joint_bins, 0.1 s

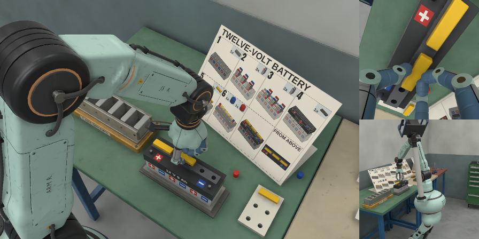R joints 14 5 125 2 44 -16, 337 -87 146, -3 0 -100, 100 1 -3, 11, tips 0 -19 146, 6 9 142, -5 9 142. Torso joints 280. Base. Camera -59 -336 938, 49 34 -80, 57 -82 1

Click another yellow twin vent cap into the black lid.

127 129 129 127 126 130 12 128 128 128 128 128 128 128 128 128 128 128 128 128
